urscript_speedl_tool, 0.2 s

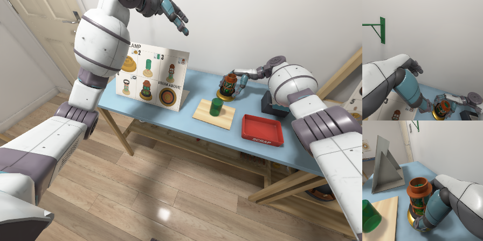R 280 523 656, -54 79 -30, -55 -7 83, 80, tips 22 7 153, 34 108 155, 9 108 155. L 12 197 659, 76 64 2, 3 0 -100, 99, tips 21 2 153, 30 -118 155, 6 -118 154. Base. Camera 569, 0 78 62, 100 0 0

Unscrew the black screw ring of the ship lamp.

speedl(in_tool([0.007, 0.003, -0.003, 0.00, 0.00, 0.00]), a=5) # right
rq_move(112) # right
set_thumb([-0.003, -0.117, 0.009]) # right
set_index([0.007, 0.067, 0.002]) # right
set_middle([-0.001, 0.067, 0.010]) # right
speedl(in_tool([0.000, 0.000, 0.000, 0.00, 0.00, 0.00]), a=5) # left
rq_move(43) # left
set_thumb([0.000, 0.000, 0.000]) # left
set_index([0.000, 0.000, 0.000]) # left
set_middle([0.000, 0.000, 0.000]) # left
set_base([0.000, 0.000, 0.00])
